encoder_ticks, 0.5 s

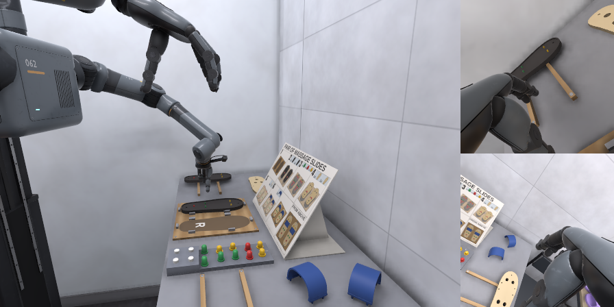R joints 48 98 -31 132 79 -71 55, 527 -269 498, 0 0 -100, 100 0 0, 96, tips 17 -13 122, 29 106 123, 6 107 125, -18 107 121. L joints 54 57 -85 72 -126 83 -45, 501 389 71, -4 3 -100, 12 -99 -4, 96, tips 17 13 122, 29 -106 123, 6 -107 125, -13 -40 66. Torso joints 818. Base. Camera 608 -731 479, 0 97 -23, 100 -1 -3
2596,3168,1692,3554,2946,1243,2679,96,17,-13,122,29,106,123,6,107,125,-18,107,121,2661,2697,1081,2866,618,2988,1539,96,17,13,122,29,-106,123,6,-107,125,-13,-40,66,818,0,0,2048

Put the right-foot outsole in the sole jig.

2596,3168,1692,3554,2946,1243,2679,96,17,-13,122,29,106,124,6,107,125,-18,107,121,2620,2823,1078,2838,628,2862,1432,96,17,13,122,29,-106,123,6,-107,125,-13,-40,66,818,0,0,2048
